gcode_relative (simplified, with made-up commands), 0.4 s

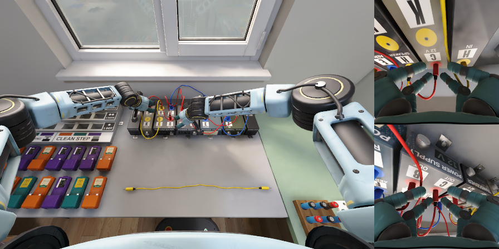R 574 15 82, 46 26 -85, -53 85 -3, 33, tips 19 -24 109, 19 25 109, -19 16 131, -19 -15 131. L 648 209 86, 50 -9 -86, 17 98 0, 32, tips 19 24 109, 19 -24 109, -19 -16 131, -19 15 132. Base. Head 0 53. Camera 129 1 636, 60 0 -80, 0 -100 0

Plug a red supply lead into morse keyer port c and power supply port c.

T1 G91 G1 X-32.1 Y-20.7 Z24.7 A-0.3 B0.0 C0.0 S31.7
T1 M100 (ring) 0.0 -0.1 -0.6
T2 G91 G1 X-15.5 Y0.9 Z38.1 A0.0 B0.0 C0.0 S32.0
